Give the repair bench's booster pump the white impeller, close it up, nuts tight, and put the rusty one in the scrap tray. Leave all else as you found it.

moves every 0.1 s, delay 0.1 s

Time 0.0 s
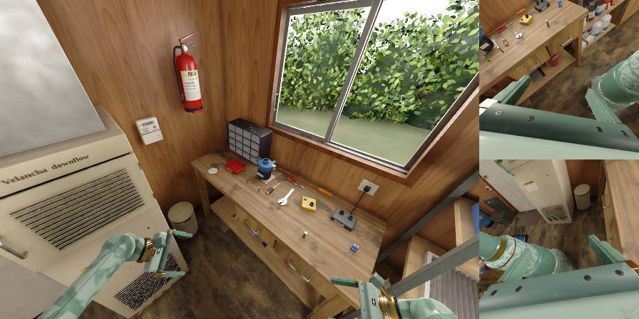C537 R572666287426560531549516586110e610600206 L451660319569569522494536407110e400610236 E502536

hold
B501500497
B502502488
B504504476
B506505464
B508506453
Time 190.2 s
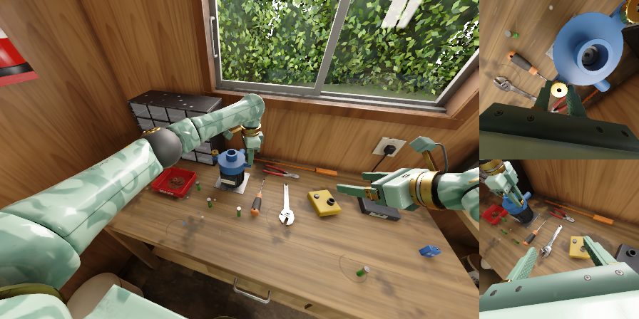C542 R575584322466565568590500544090e633560225 L509608372500600500504500600029e455557323 E517541

L499500499500563500500
L499500499500563500500
L499500500500562500500e502501499
L499500500500562500500
L499500500500562500500
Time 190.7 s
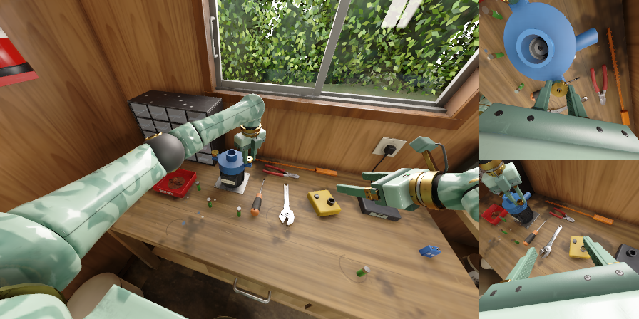C542 R575584323466565569590500544090e633560226 L509608372500600500592500539029e457559322 E517541

L500500500500562500500
L500500500500563500500
L500500500500563499500
L500500500500563499500
L500500500500558499510
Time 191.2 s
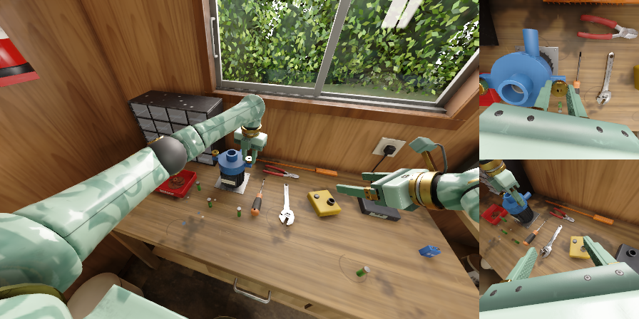C542 R575584323466565568590500544090e633560226 L509608372499600500568501426029e458562322 E517541

L500500500500534499500
L500499500500505500500
L500499499500473500500
L500499499500450500500
L500500500500439500500
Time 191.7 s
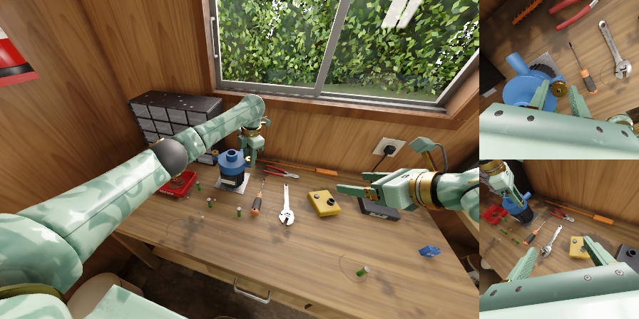C542 R575584322466565568590500544090e633560226 L509608372500600500564500423039e458562321 E517541

L500499500500437500500
L500499499500438500500e497493503
L499499499500438500500
L499500500500438500500
L500500500500438500500
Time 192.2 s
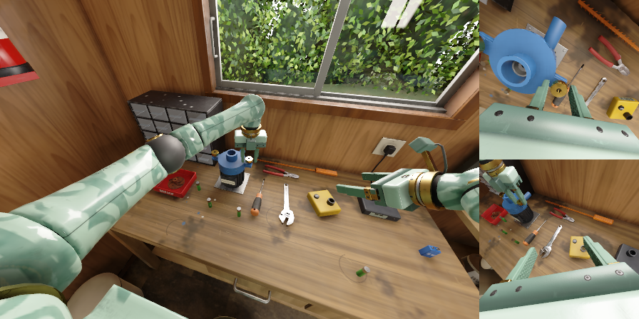C542 R575584322466565568590500544090e633560225 L509608372500600500597500524039e456559322 E517541

L500500499499438500500
L500499499499437500500
L499499500500438501500
L499499500500437501500
L500499499500438500500
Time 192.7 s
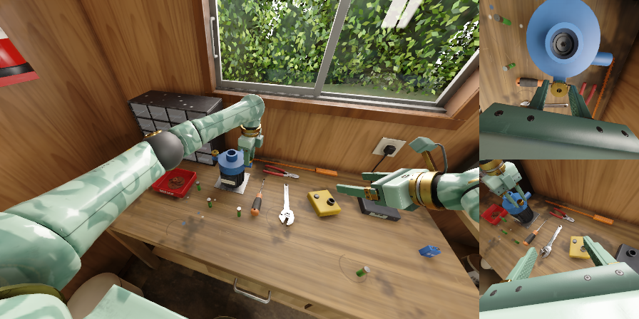C542 R575584322466565568590500544090e634560225 L509608372500600500521500598039e456557323 E517541

L500499499500438500500
L500499500500438500500e497492502
L500500500500438500500
L499500499500437500500
L499499499500438500500
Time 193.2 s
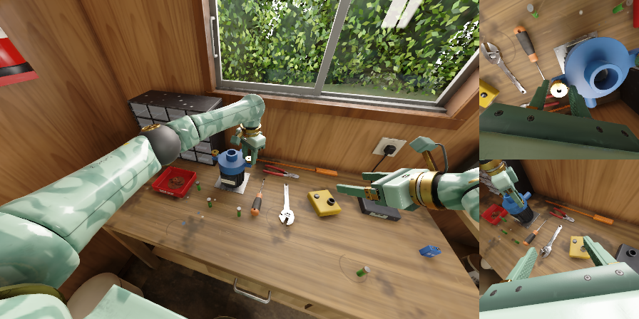C542 R575584322466565568590500544090e633560225 L509608372500600500421500561039e454553324 E517541

L500499499500437500500
L500499500500437500500
L500499500500438500500
L499500499500438500500
L499500499500437500500
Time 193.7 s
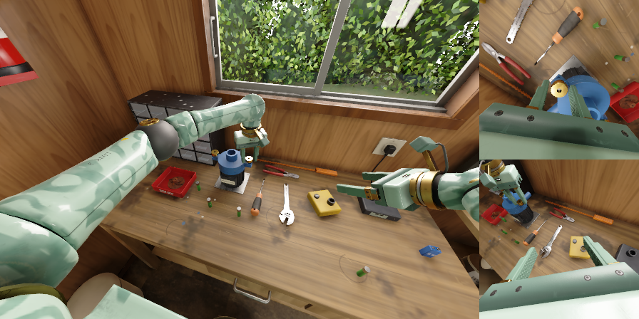C542 R575584322466565568590500544090e633560225 L509608372500600500410500456039e454550324 E517541

L500499500500441500500e500490500
L500499500500463500500
L500499500500486500500
hold
hold
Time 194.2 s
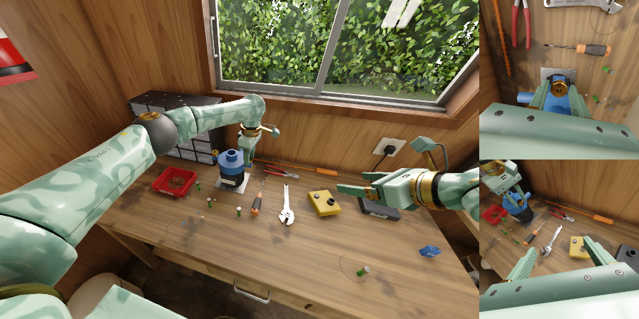C542 R575584322466565568590500544090e633560225 L509608372500600500458500409039e454548324 E517541

L500500499500504500477
L500500499500510500500
L500499499500527500500
L499499499500545499500
L500499499500555499500
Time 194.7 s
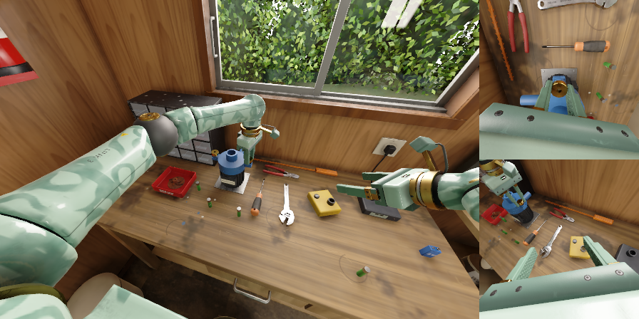C542 R575584322466565568590500544090e633560225 L509608372500600500435500424027e454549324 E517541

L500499499500557500500
L500499499500557500500
L500499499500557500500
L500499499500557500500
L500499499500556499500
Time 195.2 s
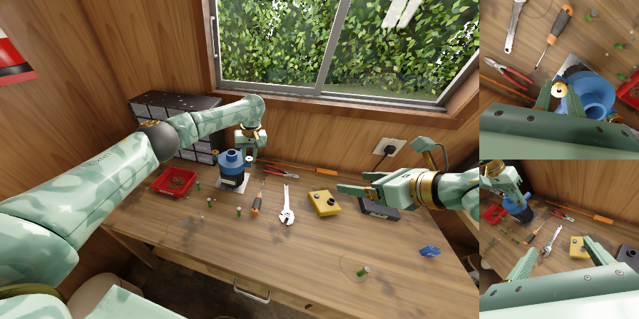C542 R575584322466565568590500544090e633560225 L509608372500600500401500515027e455553324 E517541

L500499499500557499500
L500499499500556499500
L500499499500557499500e501503500
L500499499500556499500
L500499499500557499500
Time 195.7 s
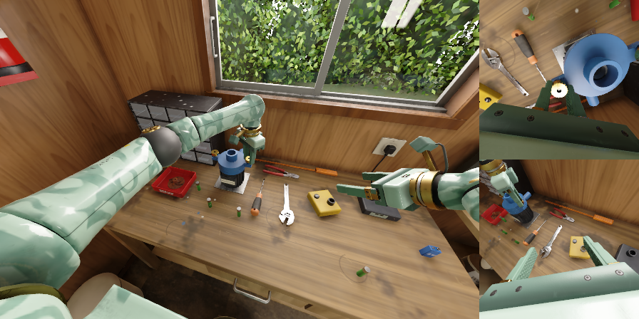C542 R575584322466565568590500544090e633560225 L509608372500600500461500592027e455556323 E517541

L500499499500556500500
L500499499499557500500
L500499499499556500500
L500499499500557500500
L500499499500556500500
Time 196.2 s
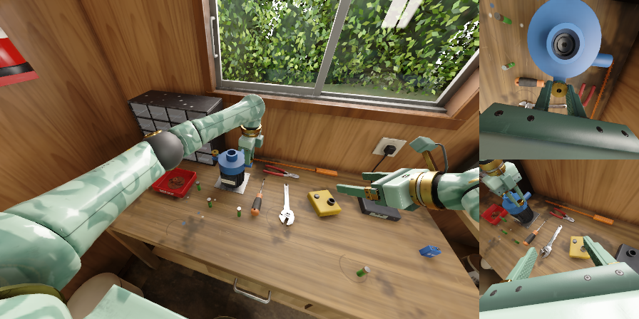C542 R575584322466565568590500544090e634560225 L509608372500600500557500582027e456558322 E517541

L500499499499550500500
L500499499499543500500
L500499499500541500500
L500499499500540500500
L500499499500540500500
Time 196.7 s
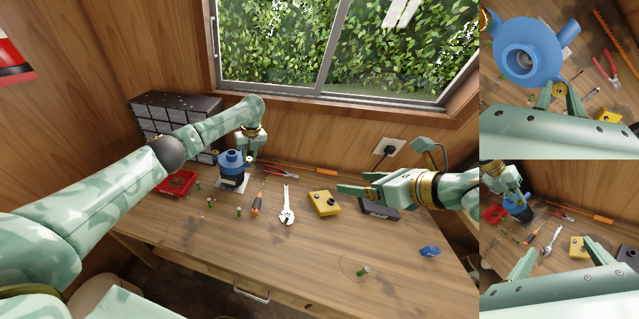C542 R575584322466565568590500544090e633560225 L509608372500600500599500512027e457560322 E517541

L500499499500540500500
L500499499500540500500e500499500
L500499499500540500500
L500499499500541500500
L500499499500540500500
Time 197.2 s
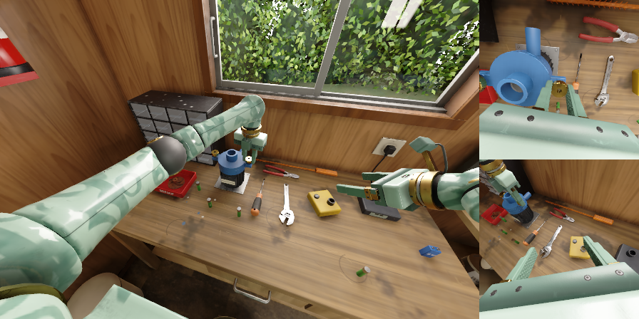C542 R575584322466565568590500544090e634560225 L509608372500600500584501446028e457561322 E517541

L500499500500486500500
hold
hold
hold
hold
